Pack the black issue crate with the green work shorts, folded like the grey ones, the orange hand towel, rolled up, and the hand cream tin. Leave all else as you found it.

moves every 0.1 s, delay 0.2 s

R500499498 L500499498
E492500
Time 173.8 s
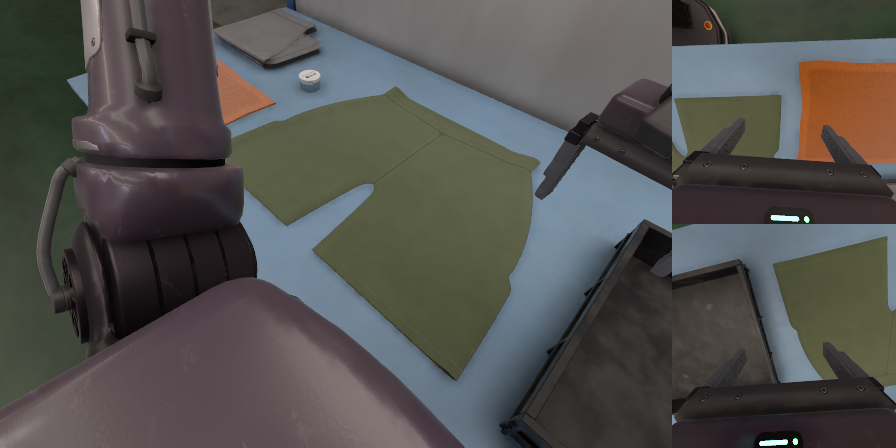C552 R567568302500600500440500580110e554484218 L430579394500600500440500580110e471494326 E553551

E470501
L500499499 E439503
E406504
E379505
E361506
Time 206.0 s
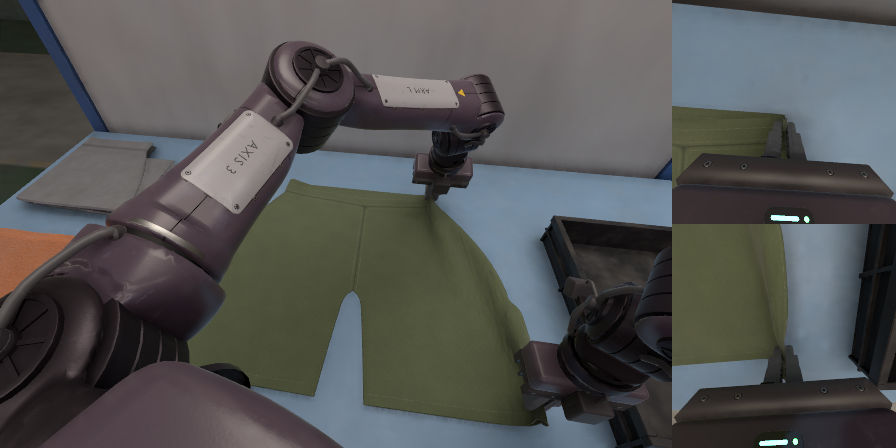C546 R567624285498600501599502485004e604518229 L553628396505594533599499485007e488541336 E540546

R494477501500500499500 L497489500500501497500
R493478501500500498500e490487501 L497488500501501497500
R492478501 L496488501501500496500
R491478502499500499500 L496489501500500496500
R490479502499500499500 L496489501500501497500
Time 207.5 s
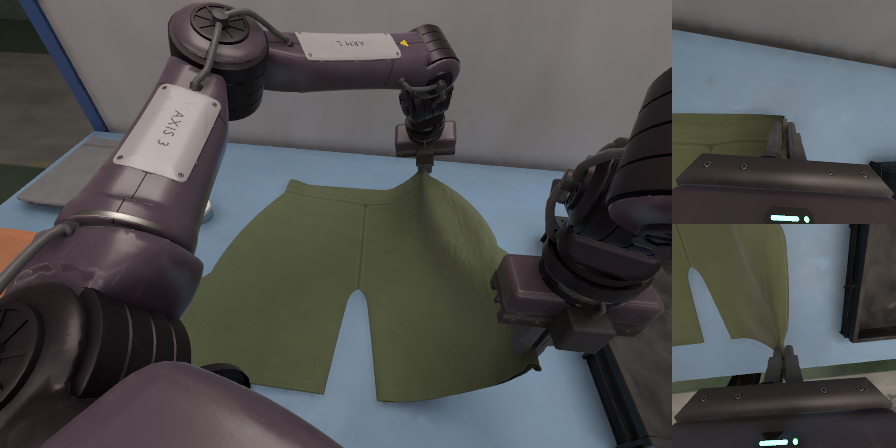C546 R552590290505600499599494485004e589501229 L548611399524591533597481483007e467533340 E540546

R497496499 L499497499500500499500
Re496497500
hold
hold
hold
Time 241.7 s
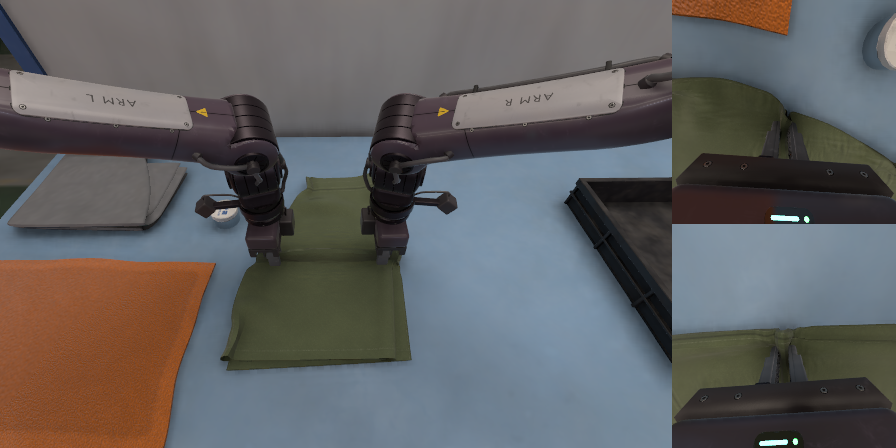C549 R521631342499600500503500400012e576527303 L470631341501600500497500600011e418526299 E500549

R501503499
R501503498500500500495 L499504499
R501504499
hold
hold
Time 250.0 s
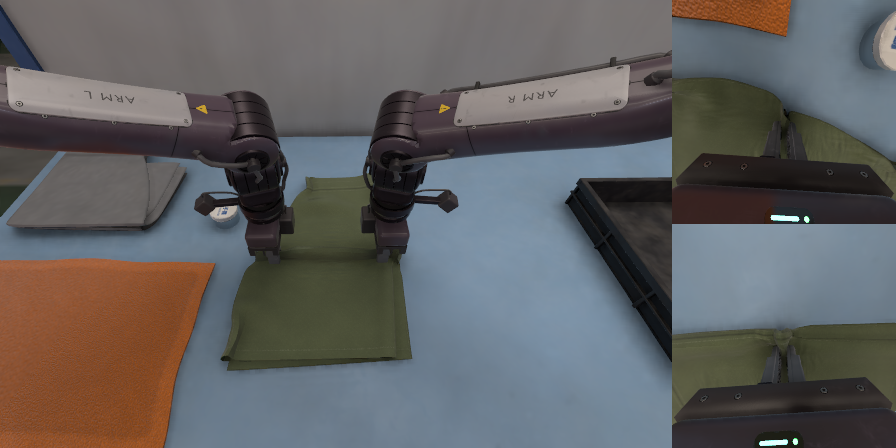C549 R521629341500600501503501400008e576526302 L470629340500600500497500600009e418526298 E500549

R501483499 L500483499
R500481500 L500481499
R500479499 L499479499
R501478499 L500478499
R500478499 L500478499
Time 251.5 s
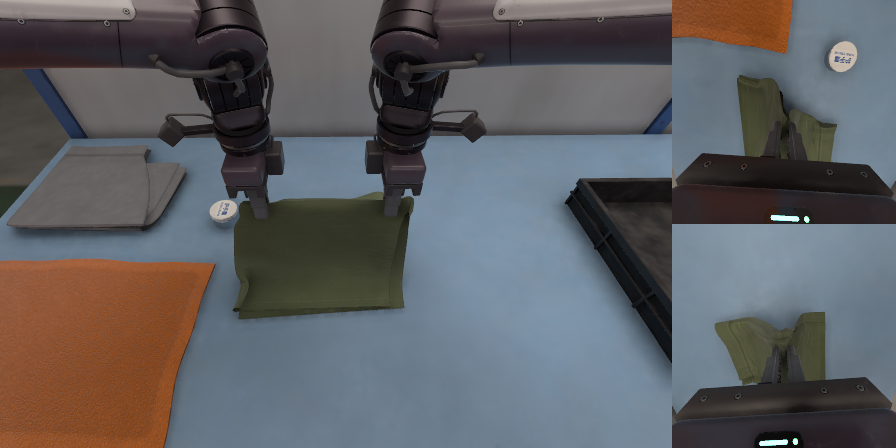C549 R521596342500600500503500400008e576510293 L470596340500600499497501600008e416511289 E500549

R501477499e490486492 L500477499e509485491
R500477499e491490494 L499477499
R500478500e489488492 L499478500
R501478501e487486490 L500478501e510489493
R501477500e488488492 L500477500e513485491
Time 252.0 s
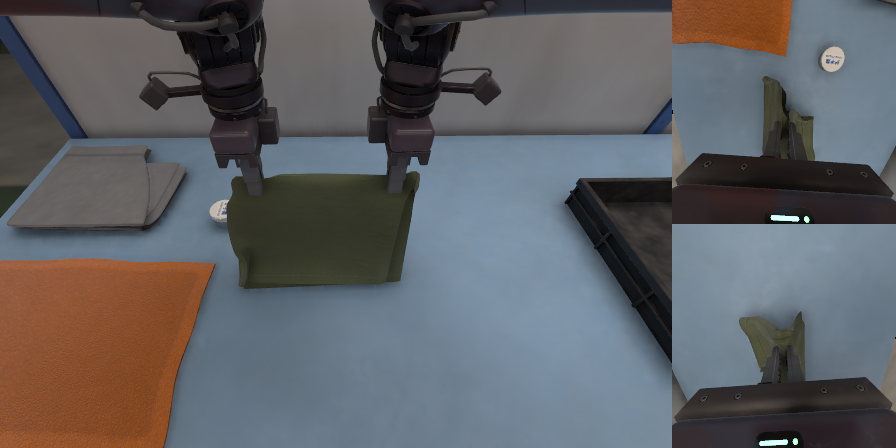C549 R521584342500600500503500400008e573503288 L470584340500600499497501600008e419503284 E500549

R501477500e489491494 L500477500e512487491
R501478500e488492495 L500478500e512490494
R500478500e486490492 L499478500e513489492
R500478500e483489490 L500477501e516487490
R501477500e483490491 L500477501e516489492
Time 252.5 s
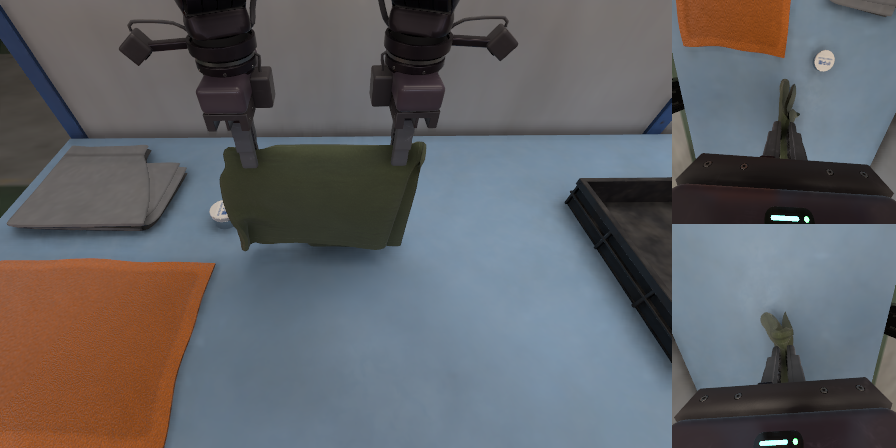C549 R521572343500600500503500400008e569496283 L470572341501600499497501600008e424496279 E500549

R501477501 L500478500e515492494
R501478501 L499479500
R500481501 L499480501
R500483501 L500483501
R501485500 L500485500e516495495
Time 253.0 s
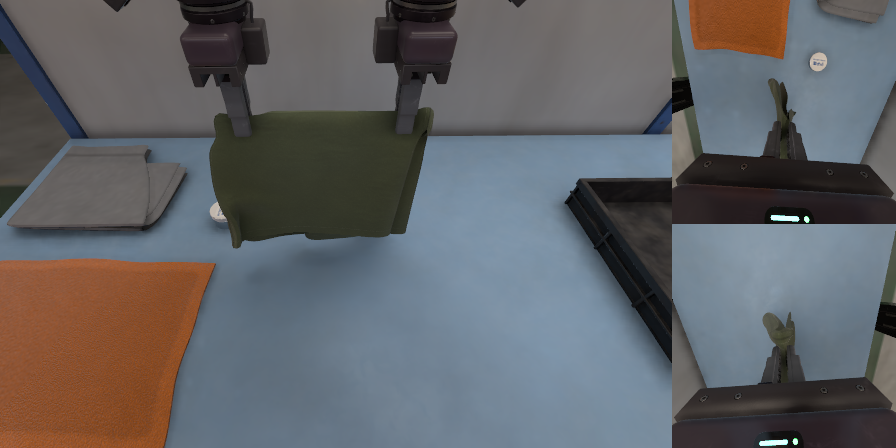C549 R521560344500600500503500400008e562491277 L470560342501600499497501600008e431490274 E500549

R501487499 L500487499e515495494
R501488499 L500488499e513496495
R500491499e486497495 L499492499e511498498
R500494500e488497495 L499494500
R501497499
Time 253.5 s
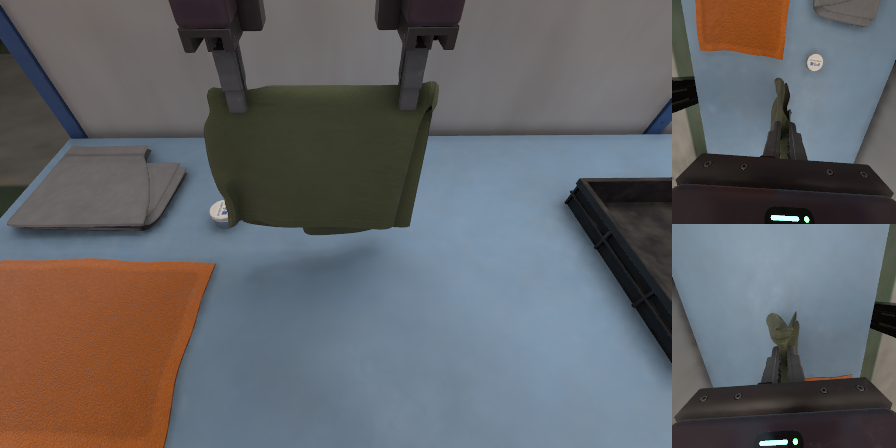C549 R521553345500600500503500400008e556489274 L470553343500600499497501600008e438487271 E500549

R501498499500500500500
R501499498
L500499498
hold
hold
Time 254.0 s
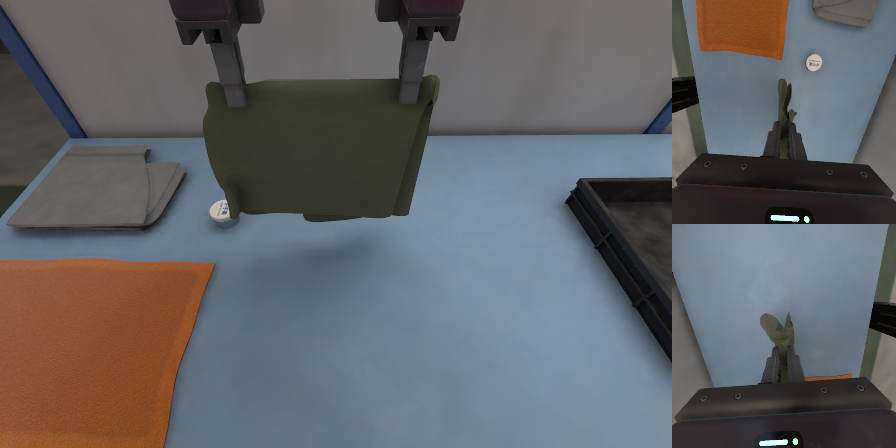C549 R521552345500600499503499400008e553487272 L470552343501600499497501600008e440487270 E500549

R501494498e496496503 L500494499e502495503
R501485499e496487503 L500485499e502487503
R501478499e496481502 L500478498e503481502
R500476498e495480502 L500477498e504480502
R500478497e496481503 L499478498e503480502
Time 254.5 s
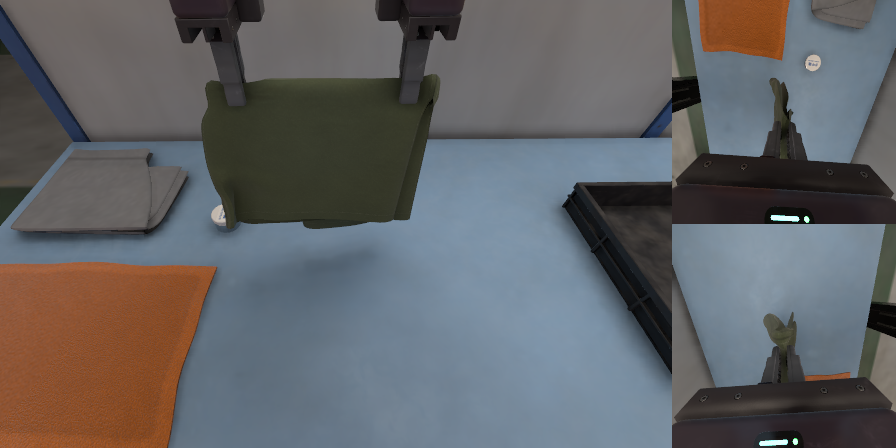C549 R521551345500600499503499400008e553488272 L470551343501600499497501600008e440488270 E500549

R501484498e499484504 L499484498e501483504
R501493499e499492504 L500492499e501492504
hold
L500500499
hold
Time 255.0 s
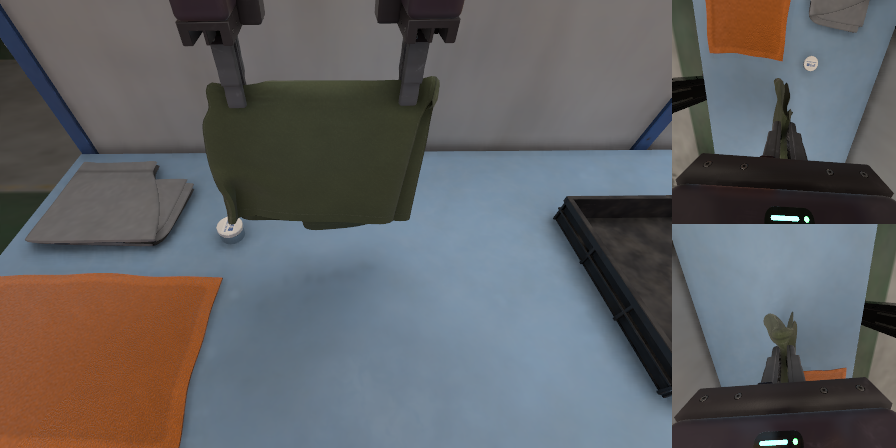C549 R521552345500600499503499400008e554487273 L470552344500600499497501600008e439487270 E500549

hold
hold
B500499500
B500495500
B500490500
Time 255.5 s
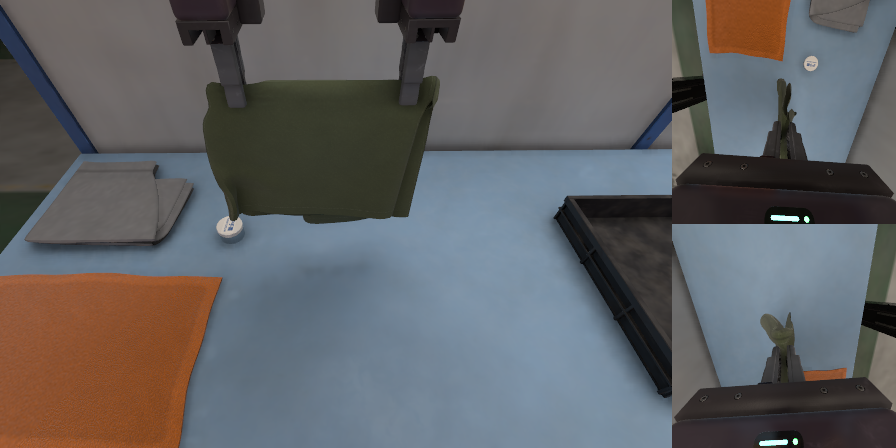C549 R521552345500600499503499400008e554487272 L470552343500600499497501600008e440487270 E500549

B500484500
B500478500
B501472500
B501468500
B501463501
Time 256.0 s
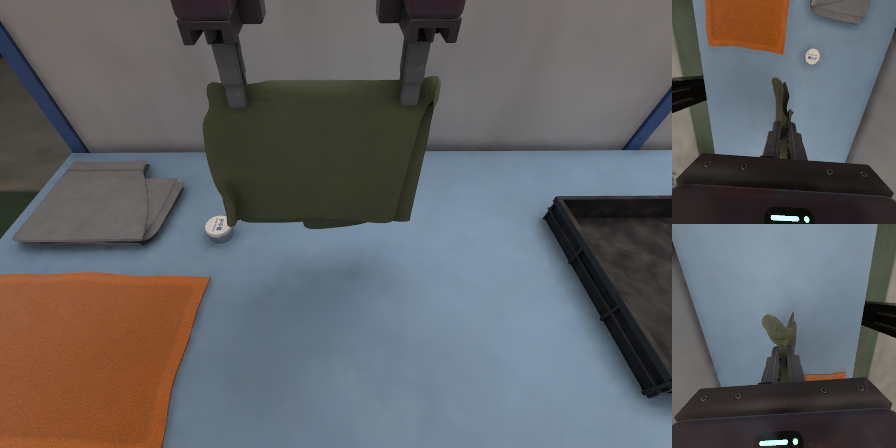C549 R521552345500600499503499400008e553487272 L470552343501600499497501600008e439487270 E500549

B501459501
B501455501
B500451500
B500446500
B501443500
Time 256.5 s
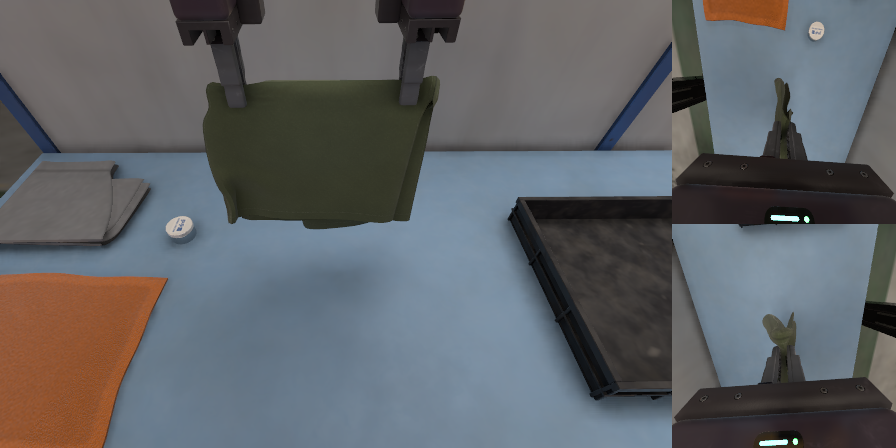C549 R521552345500600499503499400008e552487272 L470552343501600499497501600008e437487270 E500549

B502440501
B501438501
B501436501
B501435501
B501434501
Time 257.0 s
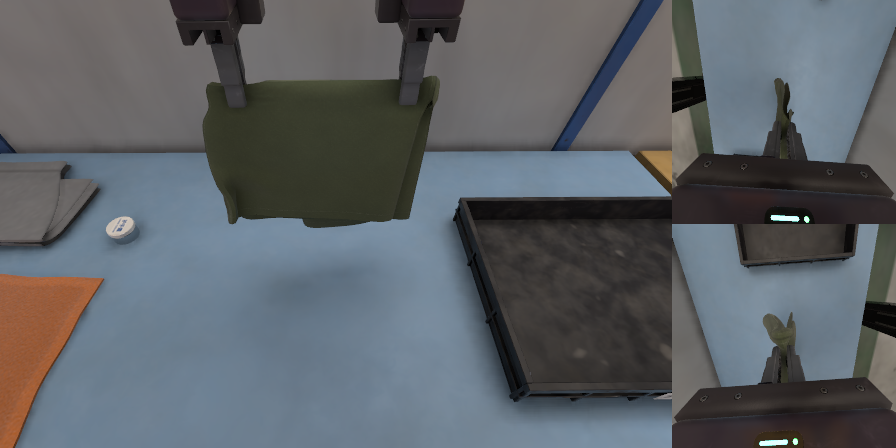C549 R521552345500600499503499400008e550487272 L470552343500600499497501600008e436487270 E500549

B501432500
B501432500
B501432501
B501433501
B501434501
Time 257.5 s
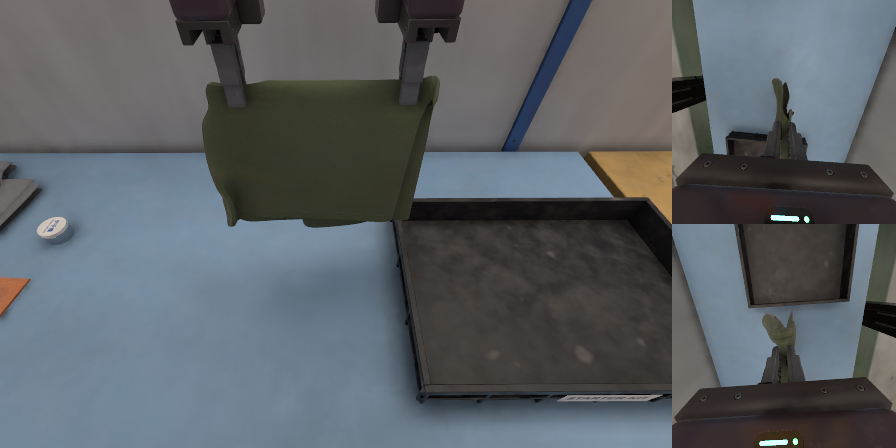C549 R521552345500600499503499400008e550487272 L470552343500600499497501600008e436487270 E500549

B501436501
B502438501
B502440500
B501442500
B500445501
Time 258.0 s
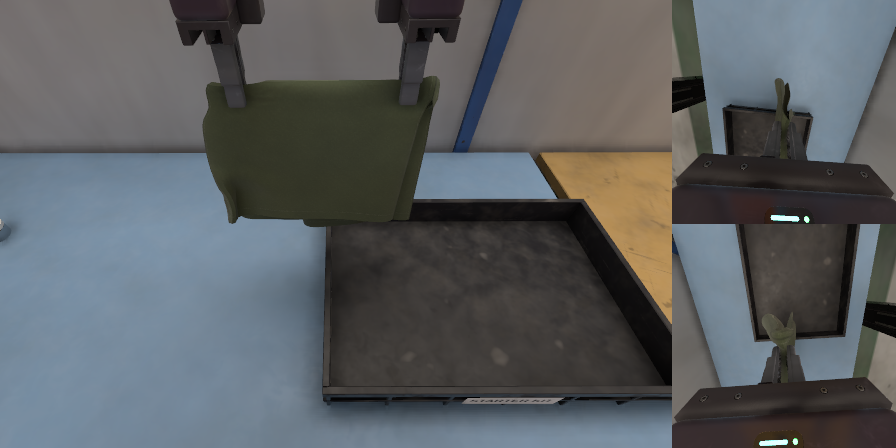C549 R521552345500600499503499400008e550487272 L470552343500600499497501600008e436487270 E500549

B501450501
B501453500
B501457500
B500462501
B500467501
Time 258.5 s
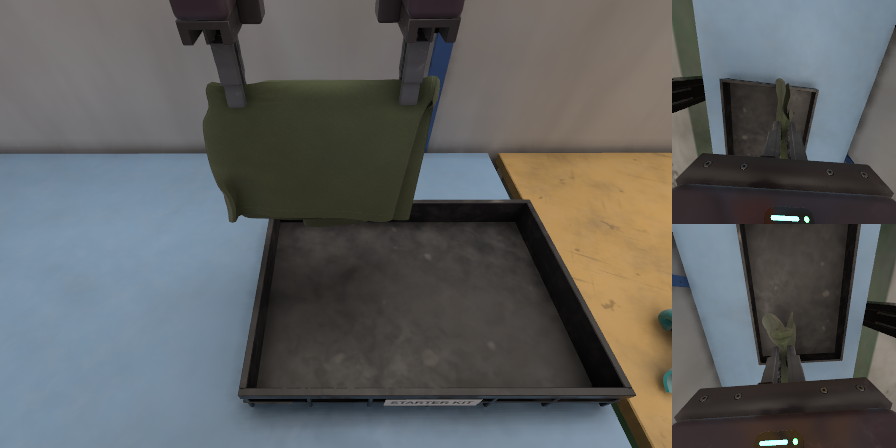C549 R521552345500600499503499400008e551487272 L470552343500600499497501600008e437487270 E500549

B500472500
B501477500
B501482500
B500487500
B500493500
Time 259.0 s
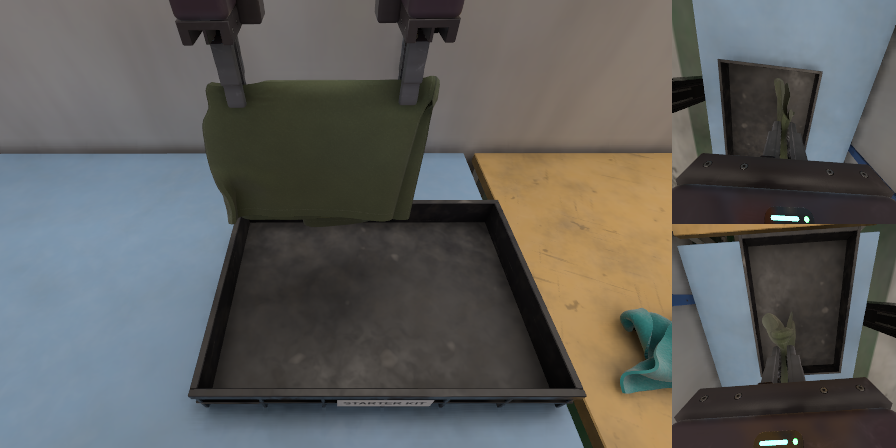C549 R521552345500600499503499400008e552487272 L470552343500600499497501600008e438487270 E500549

hold
hold
hold
hold
hold
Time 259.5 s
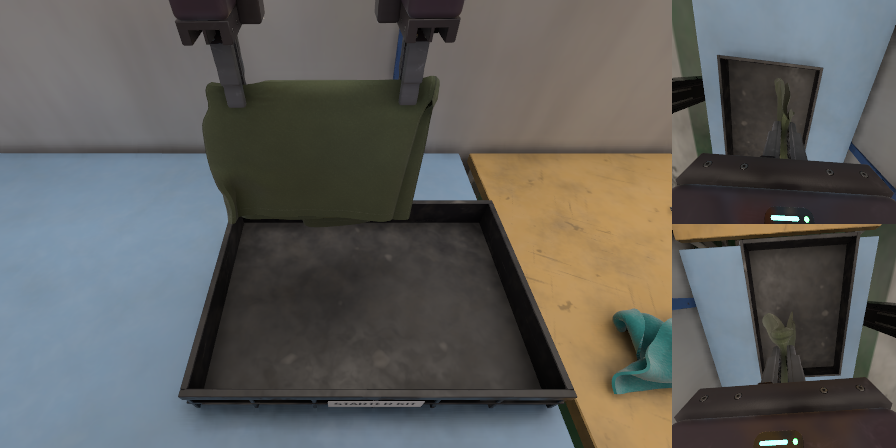C549 R521552345500600499503499400008e554487272 L470552343500600499497501600008e440487270 E500549

hold
hold
hold
hold
hold
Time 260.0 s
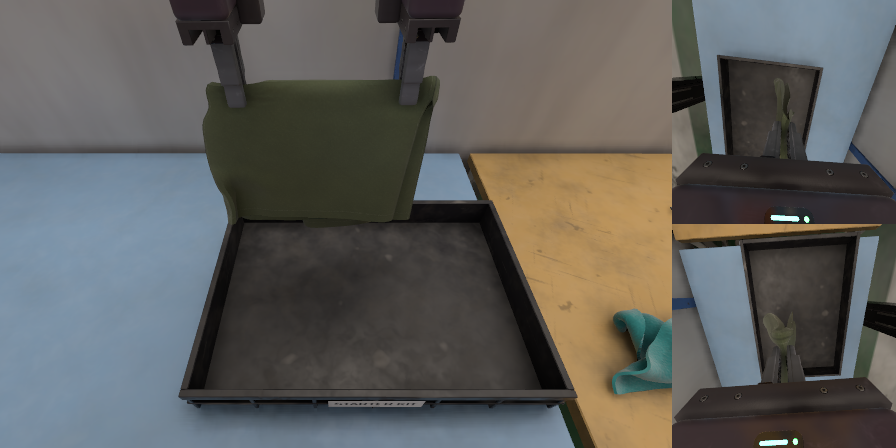C549 R521552345500600499503499400008e554487272 L470552343500600499497501600008e439487270 E500549

hold
hold
hold
hold
hold
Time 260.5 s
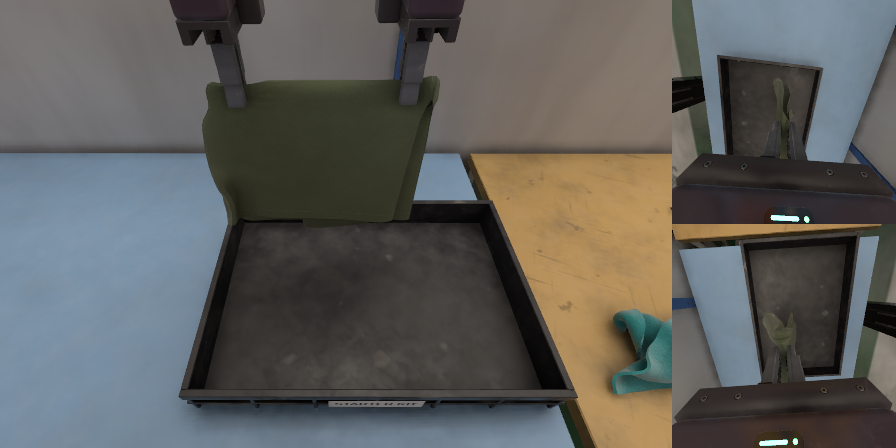C549 R521552345500600499503499400008e554487272 L470552343500600499497501600008e440487270 E500549

hold
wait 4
R500501500 L500501500
R501503502 L500503502
R501505505 L501504505
R501506506 L501505507
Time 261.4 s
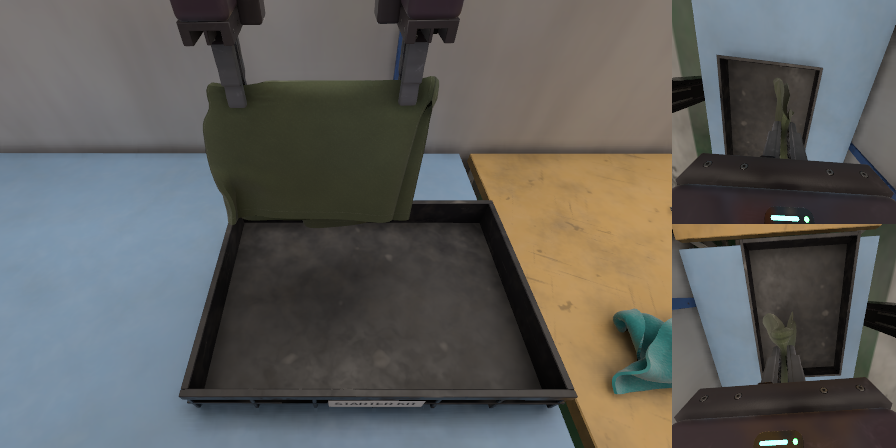C549 R521552346500600499503499400008e554488273 L470552344500600499497501600008e440487270 E500549

R501508507 L501508508
R501509509 L500510509
R501512510501501500500 L500511510501501500500
R501514510 L500513511
R501515510 L501514511
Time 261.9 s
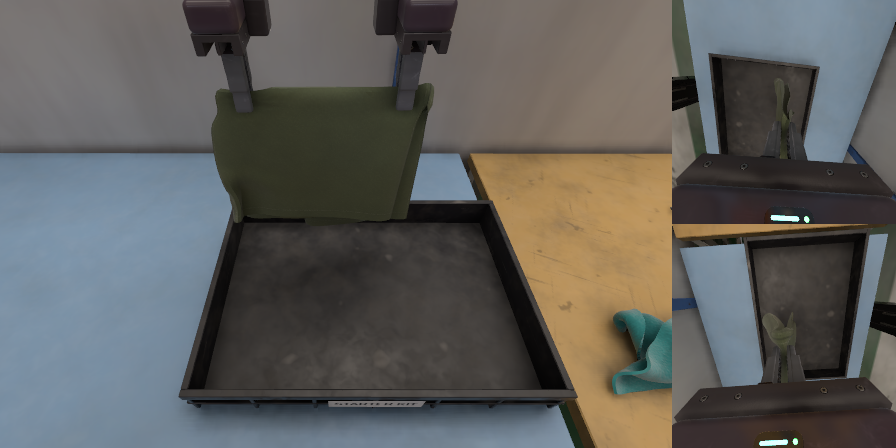C549 R521557351500600499503499400008e553490276 L470557349500600499497501600008e441489274 E500549

R501516510 L501516510
R501517509 L500517509
R500518509 L500517509
R500518508 L499518508
R500519506 L499519507
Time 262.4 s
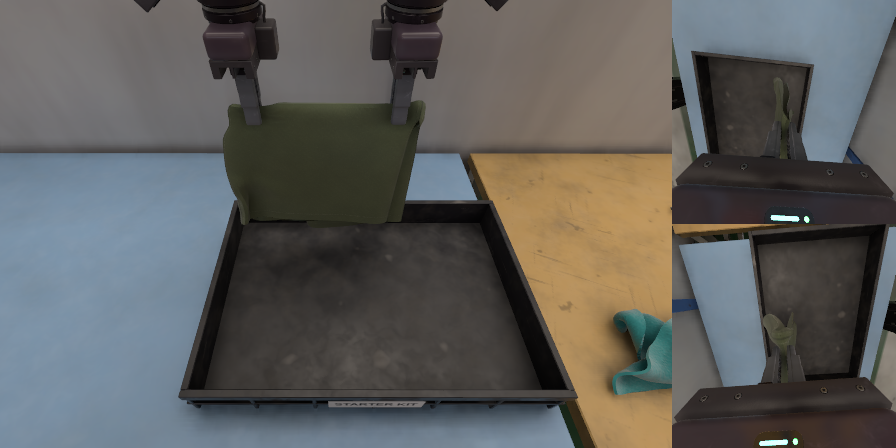C549 R521566357500600500502500400008e553495282 L470566355500600500498500600008e441494280 E500549

R500519503 L500519505
R500519500 L500519501e495513513
R501519494e512512511 L501519495
R501519488e516510509 L500519490501501500500
R501517486e515506504 L500517486
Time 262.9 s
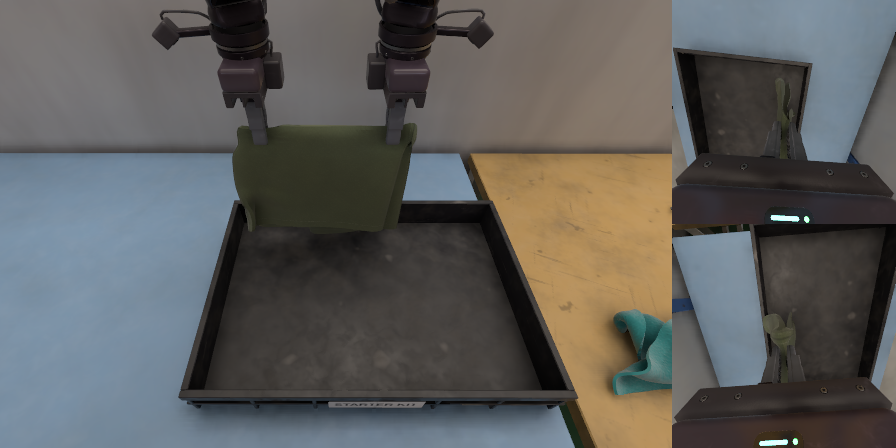C549 R521578359500600500502500400008e555500288 L470577359500600500497500600008e438500286 E500549

R500514485501500500500e513504502 L500515485501500500500
R500512484e513504501 L500513484
R501512484501500500500e513503500 L500512484501500500500
R501511484502500501500e514502499 L500511484502500500500
R500510483 L500511483502500500500
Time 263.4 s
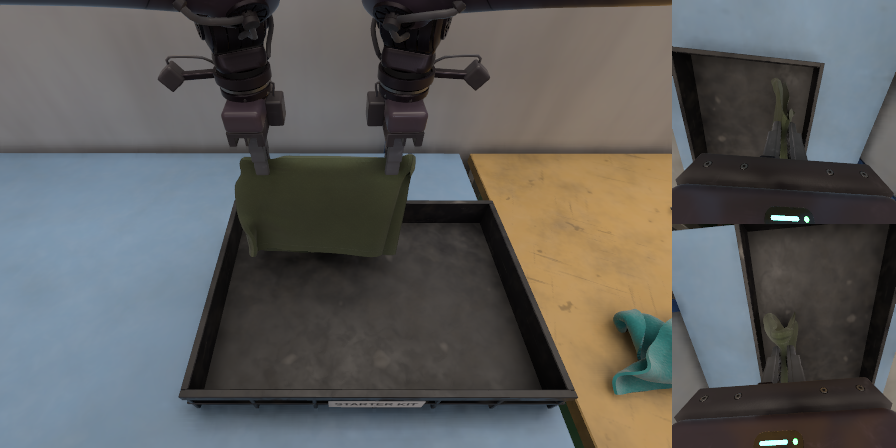C549 R521587352500600501502501400008e565502290 L470587352500600501498499600008e429502287 E500549

R500510482501500500500 L500510482502500500500
R500511483502500500500 L500510483
R500511484502500500500 L500510484502500500500
R501511484501500500500 L501511484502500500500
R501511484502500500500 L500511484502500500500
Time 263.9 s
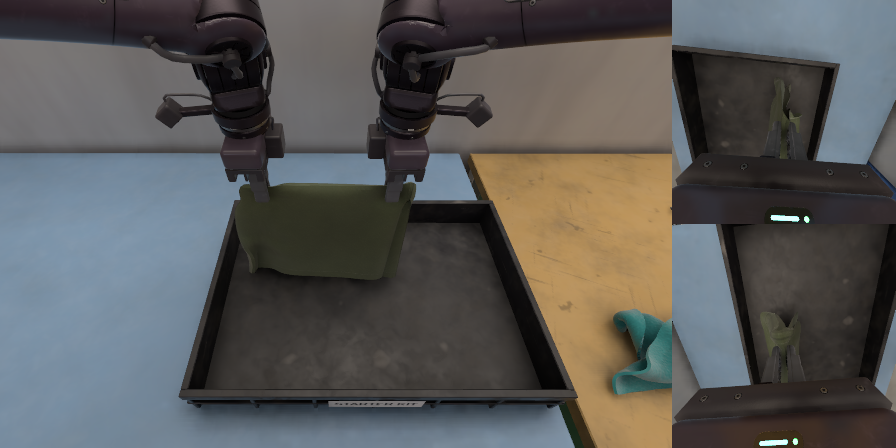C549 R521593344500600505502505400008e574503288 L470593343500600505498495600008e421503285 E500549

R500511484 L500511484502500500500
R500511484502500500500 L500511484502500500500
R501512485502500500500 L500512485502500500500
R501512485502500500500 L500512485502500500500
R501511485502500500500 L500511485502500500500
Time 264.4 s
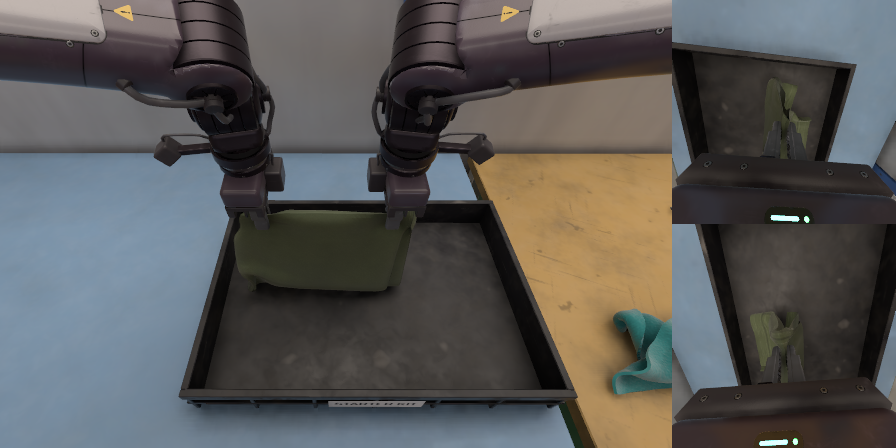C549 R521600336500600509502509400008e579505288 L471600335500600509498491600008e415505284 E500549

R500511485502500500500 L500511485502500500500
R500511485502500500500e502501500 L500511485502500500500
R500511485503500500500 L500512485502500500500e499502501
R500511485 L500512485502500500500
R501512485502500500500 L500511485502500501500
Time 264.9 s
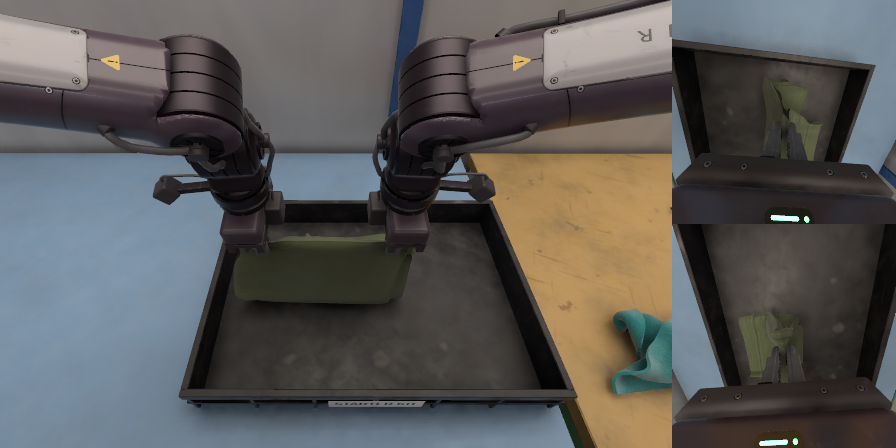C549 R522607328500599513502513401008e583507288 L471607328500599513498487599008e411507284 E500549

R501512486503500500500 L500511486502500500500
R501512486 L501512486502500500500
R500511486502500500500 L500512486503500500500
R500511486503500500500 L500511486503500500500
R500511486503500500500 L500511486503500500500
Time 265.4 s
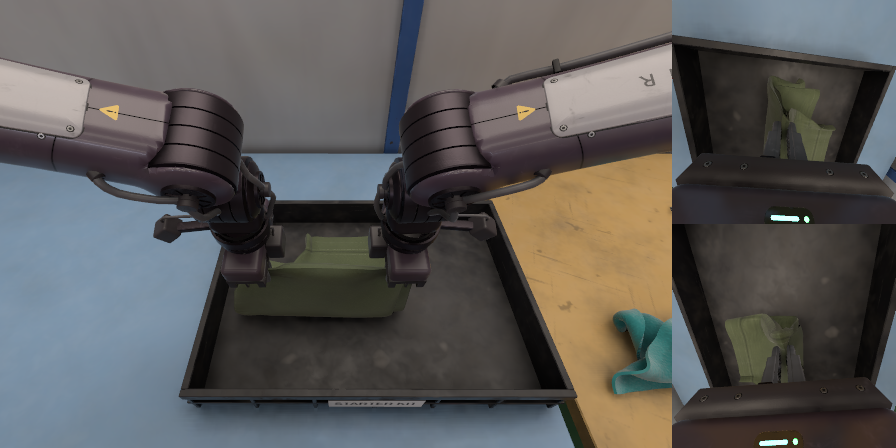C549 R522614321500599517502517401008e584509289 L471614320500599517498483599008e410509285 E500549

R501512486503500500500 L500512486503500500500
R501512487503500500500 L500512486503500500500
R500512487503500500500 L500512486503500500500
R500512486503500500500e494503505 L500512487503500500500
R501511487503500500500e493502505 L500511487503500500500e501514509
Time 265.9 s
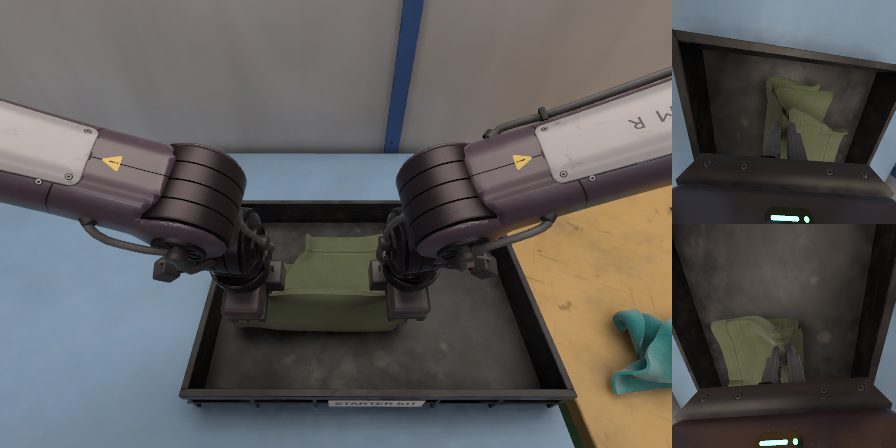C549 R522621314500598522502522403008e583511291 L471621313500597522498478597008e410511287 E500549

R501511487503500500500e493504506 L501511487503500500500
R500512488503500500500e492506507 L500512487503500500500
R500512488503500500500e491506507 L500512488503500501500
R501511488503500500500e490506507 L500512488503500500500
R501511489504500500500 L500511489503500500500
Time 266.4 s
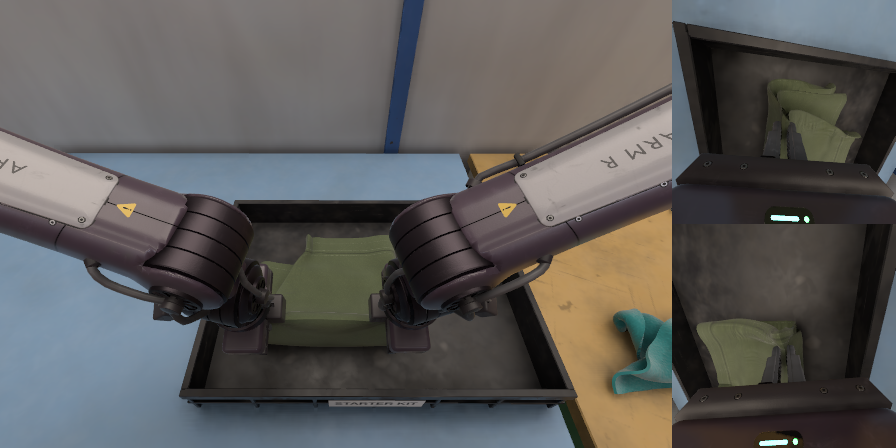C549 R522627308500596527502527404008e579513294 L471627306500596528498472596008e412516291 E500549

R500510490503500500500 L500510490503500500500e507510509
R500509491503500500500 L500509492e504513508
R501507493 L500507493502500500500e502513507
R501506494502500500500 L500506494502500500500e502513507
R501505495 L501504495e503511505
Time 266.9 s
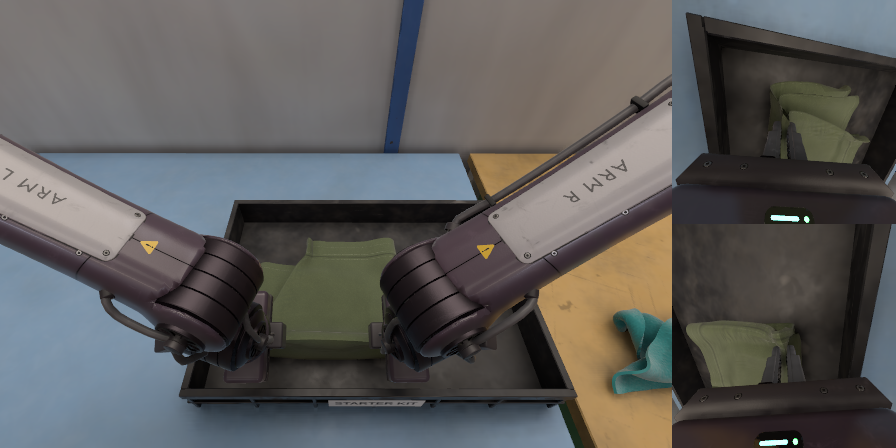C549 R522633302500595533502533405008e573516298 L471633302500595532498468595008e416521296 E500549

R500503496501500500500 L500503496501500500500
R500501497
L500500498
hold
hold
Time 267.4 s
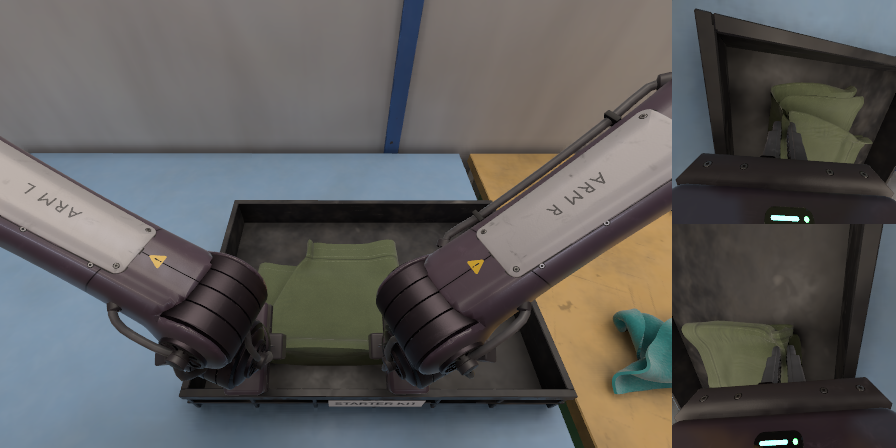C549 R522635301499594534502534406008e570518300 L471635300500594534498466594008e417525298 E500549

R501500498501500500500 L500500498501500501500
R501501497502500500500 L500501497
R501501495502500500500 L501502495502500500500
R501501494502500500500 L500502495503500500500
R501502494502500500500 L500502494
R501502495502500500500 L500501494502499500500
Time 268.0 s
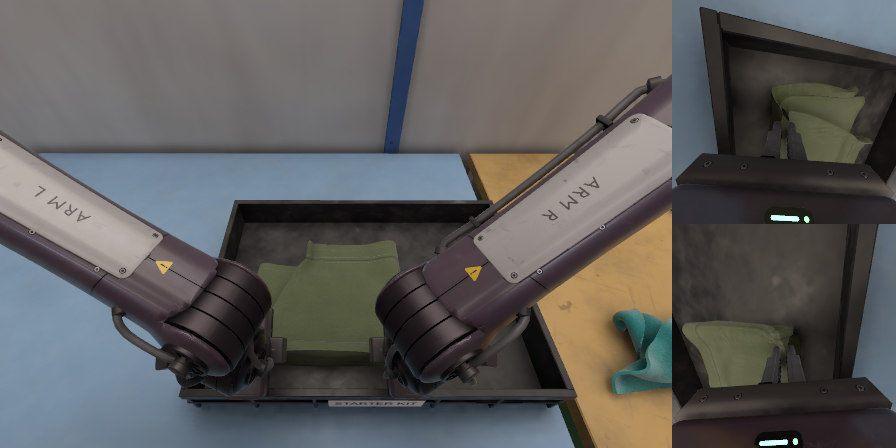C549 R522636300499593536502536407008e568518300 L471636299500593536498464593008e419525299 E500549

R501502495502500500500 L500501495
R501501495502500500510 L500502496502500501503
R500500497501500500503 L500501497
R500500498500500500511 L500500498500500500511
R501500498 L500499498
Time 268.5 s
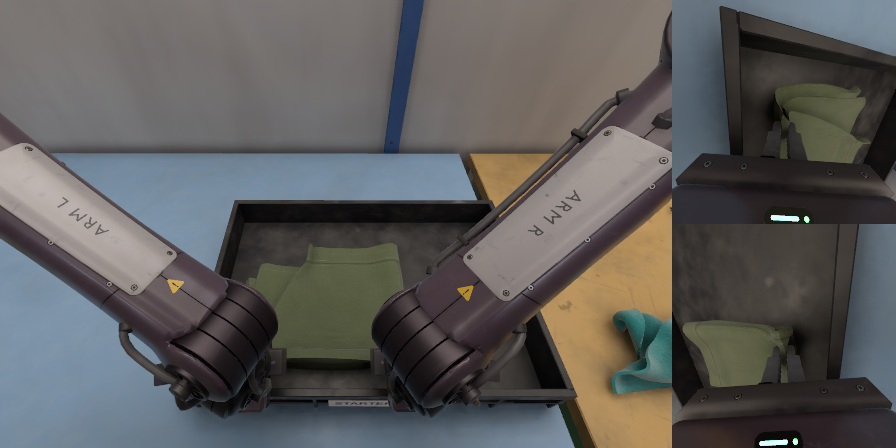C549 R523637298499592539501539408008e564520302 L471637297499592539498461592008e424527301 E500549

R500499498500500500511 L500499498499500500518
R500499498 L501499498
R500499498499500500509 L501499498500500500508
R500499498 L501499497
R500499498
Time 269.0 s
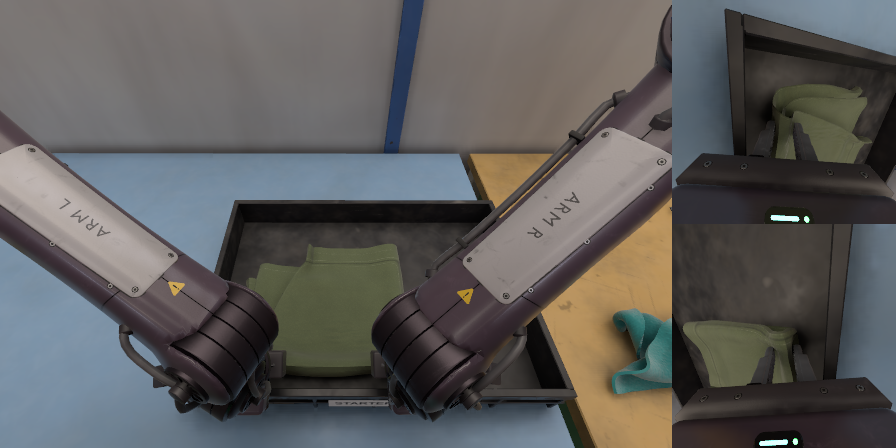C549 R523637297499592539502539408026e564520302 L471637296499592538498462592026e424527301 E500549

L500499498499500500500
R500499498 L500499498
R500497497498500500500 L500498498498500500500
R500495497497500500500 L500496497497500500500
R500493497496500500500 L501493497496500500500
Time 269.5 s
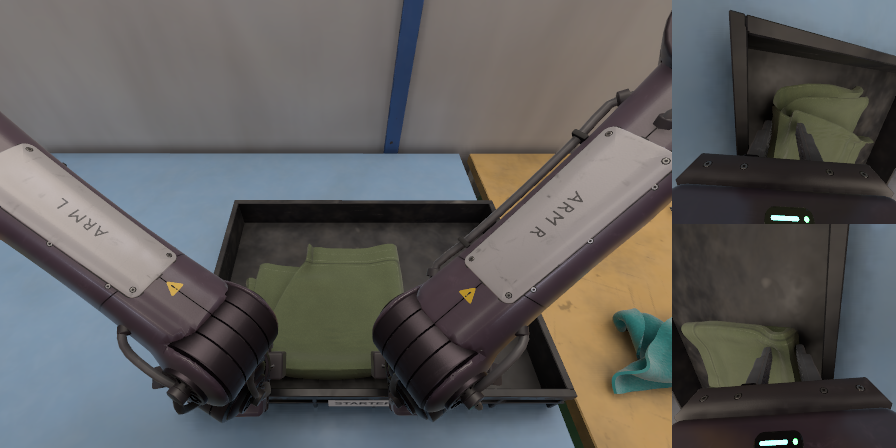C549 R523637297499593538502538407034e565520302 L471637296499593537498463593034e424527301 E500549

R500491497494500500500 L501490497494500500500
R499488496492500500500 L500487496492500500500
R499486496491500500500 L500486496491500500500
R500485496490500500500 L501485496491500500500
R501485497490500500500e519490487 L501485497491500500500
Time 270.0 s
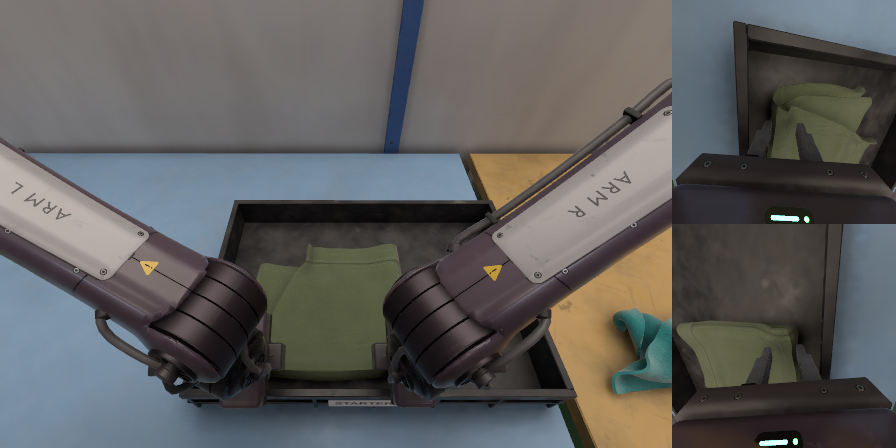C549 R523633295499596528502528404034e573517299 L471633294499596528498472596034e416523297 E500549

R501484498492500500500e514491488 L500485498492500500500
R500484499495500499500 L499484499494500500500
R501484502496500500500 L498483502496500500500e491491489
R502484505496500500500 L498484505497500500500e492491489
R504483508497500500500 L498483508497500500500
